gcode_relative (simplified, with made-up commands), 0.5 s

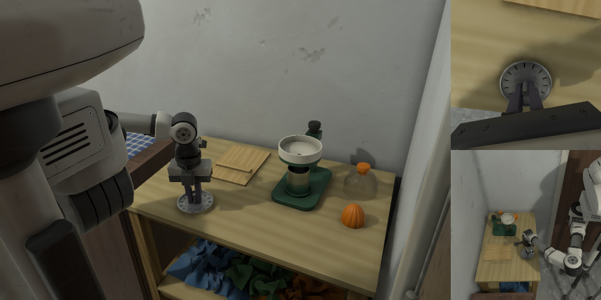R 566 107 20, 1 0 -100, 48 -88 0, 13. Base. Camera 43 -417 593, 69 53 -50, 58 -81 -7

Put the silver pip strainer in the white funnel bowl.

G91 G1 X6.3 Y-8.4 Z62.6 A0.0 B0.0 C0.0 S6.0
